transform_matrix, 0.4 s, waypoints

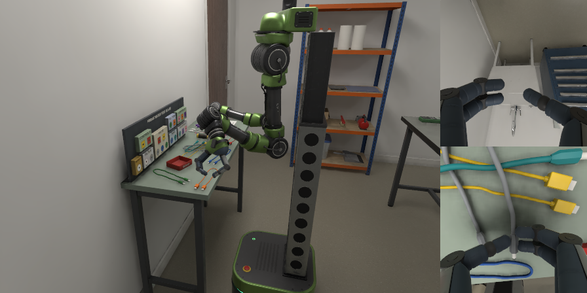R 443 -177 877, -3 3 -100, -10 -99 -3, 6, tips 0 -12 128, 12 11 130, -12 11 130. L 252 518 1051, 13 59 -80, -98 20 -1, 26, tips 0 22 130, 12 -21 131, -12 -21 131. Base. Camera -31 1407 1544, 24 -90 -37, -97 -26 0
right matrix: 0.994 -0.104 -0.028 0.443 -0.103 -0.994 0.035 -0.177 -0.032 -0.031 -0.999 0.877; gripper: 0.006; thumb: 0.000 -0.012 0.128; index: 0.012 0.011 0.130; middle: -0.012 0.011 0.130
left matrix: -0.157 -0.979 0.131 0.252 -0.783 0.204 0.588 0.518 -0.602 -0.010 -0.799 1.051; gripper: 0.026; thumb: 0.000 0.022 0.130; index: 0.012 -0.021 0.131; middle: -0.012 -0.021 0.131
base: 0.000 0.000 0.000

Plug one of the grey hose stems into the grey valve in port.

right matrix: 0.994 -0.106 -0.028 0.443 -0.105 -0.994 0.033 -0.177 -0.031 -0.029 -0.999 0.917; gripper: 0.000; thumb: 0.000 -0.002 0.121; index: 0.012 0.002 0.125; middle: -0.012 0.001 0.125
left matrix: -0.156 -0.979 0.132 0.251 -0.783 0.204 0.587 0.519 -0.602 -0.011 -0.799 1.051
